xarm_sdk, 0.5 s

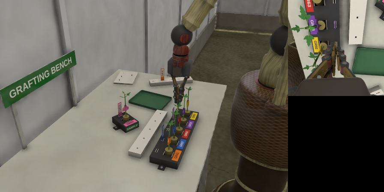R 331 334 97, 0 0 -100, 95 30 0, 1. Base. Camera -208 1210 669, 56 -68 -48, -77 -63 -1
arm.set_servo_cartesian([331.0, 333.9, 96.9, 179.8, 0.0, 107.6])
arm.set_gripper_position(5)
base.move(0.0, 0.0, 0.0)

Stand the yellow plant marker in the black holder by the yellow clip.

arm.set_servo_cartesian([331.3, 334.9, 95.0, 179.9, 0.0, 107.6])
arm.set_gripper_position(48)
